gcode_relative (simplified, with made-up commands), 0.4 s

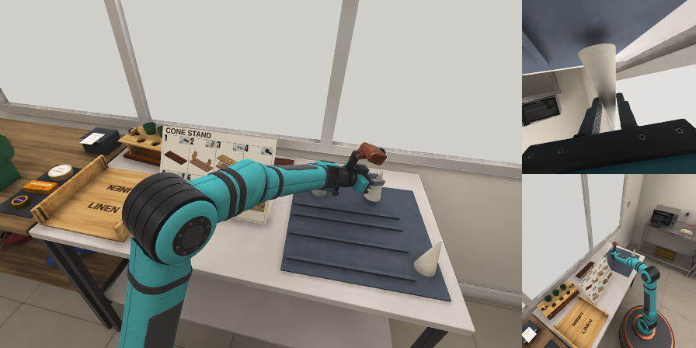R 803 -541 107, 48 -83 -29, 87 50 2, 26. Camera -16 -319 700, 77 18 -61, 24 -97 1

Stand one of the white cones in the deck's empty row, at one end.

G91 G1 X-41.1 Y24.6 Z10.2 A14.9 B3.0 C-0.4 S22.0
